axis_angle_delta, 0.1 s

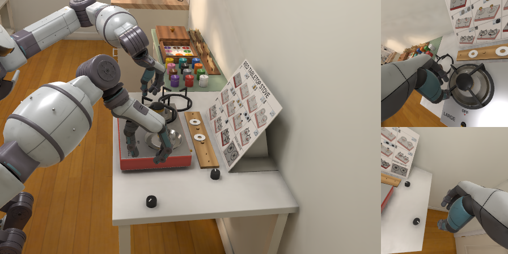R 653 -386 238, 0 0 -100, 94 -35 0, 43, tips 22 26 153, 33 90 154, 9 89 154. L 710 153 147, -17 5 -98, -76 -64 10, 24, tips 22 -36 153, 34 -80 155, 9 -80 154. Base. Camera 576 -1195 843, 19 82 -53, 98 -18 8

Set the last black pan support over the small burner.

right position: 0.0 0.0 0.0; gripper: 4.3; thumb: 0.0 0.1 0.0; index: 0.0 0.0 0.0
left position: 2.1 3.7 0.3; rotation: 0.96 0.02 -0.27 1.9; gripper: 2.5; thumb: 0.0 0.0 0.0; index: 0.0 0.0 0.0; middle: 0.0 0.0 0.0
base: 0.0 0.0 0.0
